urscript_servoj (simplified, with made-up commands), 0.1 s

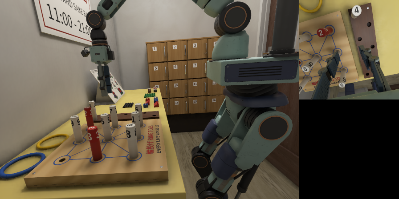R joints 1 39 14 95 -11 47 7, 551 82 150, 0 1 -100, 17 -99 -1, 56. Torso joints 382. Base. Camera 232 685 255, 20 -95 -24, -98 -19 -8
servoj([0.0237, 0.6842, 0.2409, 1.6623, -0.1968, 0.8183, 0.1300])
rq_move(151)
set_torso([0.382])
set_base([0.000, 0.000, 0.0000])

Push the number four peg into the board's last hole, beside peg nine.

servoj([0.0366, 0.7955, 0.2304, 1.4589, -0.2018, 0.9015, 0.0816])
